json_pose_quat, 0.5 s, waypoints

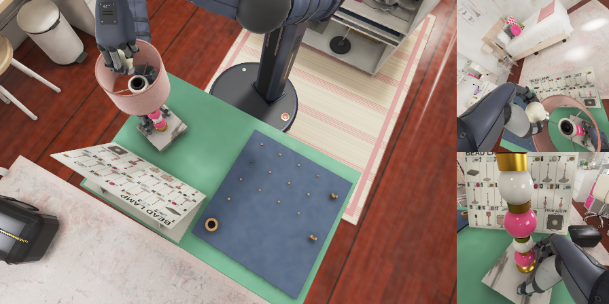R 550 41 43, -14 57 -81, 97 23 0, 58, tips 16 -2 125, 15 97 125, 6 43 75, -10 41 66, -22 39 59. L 553 89 511, 0 0 -100, -59 -81 0, 37, tips 15 -20 124, 24 -72 126, 6 -72 125, -10 -42 56, -22 -42 51. Base. Camera 602 554 1081, -18 -24 -95, -80 60 0
{"right": {"position": [0.550, 0.041, 0.043], "rotation": [0.242, -0.590, -0.747, -0.190], "gripper": 0.058, "thumb": [0.016, -0.002, 0.125], "index": [0.015, 0.097, 0.125], "middle": [0.006, 0.043, 0.075], "ring": [-0.010, 0.041, 0.066], "little": [-0.022, 0.039, 0.059]}, "left": {"position": [0.553, 0.089, 0.511], "rotation": [0.000, -0.951, 0.311, 0.002], "gripper": 0.037, "thumb": [0.015, -0.020, 0.124], "index": [0.024, -0.072, 0.126], "middle": [0.006, -0.072, 0.125], "ring": [-0.010, -0.042, 0.056], "little": [-0.022, -0.042, 0.051]}, "base": [0.000, 0.000, 0.000]}

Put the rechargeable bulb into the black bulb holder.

{"right": {"position": [0.549, 0.039, 0.030], "rotation": [0.236, -0.591, -0.749, -0.187], "gripper": 0.043, "thumb": [0.005, 0.005, 0.124], "index": [0.013, 0.091, 0.126], "little": [-0.021, 0.039, 0.059]}, "left": {"position": [0.551, 0.058, 0.440], "rotation": [0.001, -0.998, -0.064, -0.002], "gripper": 0.023, "thumb": [0.016, -0.038, 0.120], "index": [0.023, -0.061, 0.124], "middle": [0.006, -0.064, 0.123], "little": [-0.021, -0.042, 0.051]}}
